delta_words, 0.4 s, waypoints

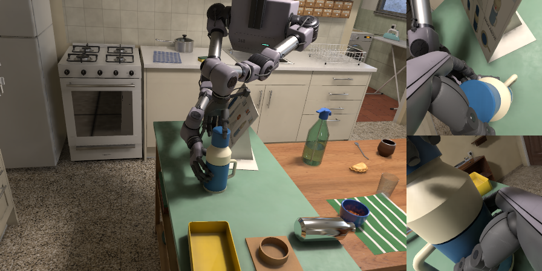R 104 683 1029, 80 43 -42, -47 0 -88, 86, tips 15 -2 125, 25 101 125, 5 98 126, -15 97 122, -38 93 107. L 106 529 1029, 8 91 -40, 19 -41 -89, 82, tips 15 2 125, 25 -95 125, 5 -95 125, -15 -95 122, -38 -94 107. Base. Camera 1582, 4 46 89, 100 -8 0

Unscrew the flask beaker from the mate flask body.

R right 0 tipaway 0 close 16t502544496i501482503m499486500r499493501l500500500 L down 1 away 1 cw 18 close 15t500490499i500507500m500507500r500505500l501506503 B500500500
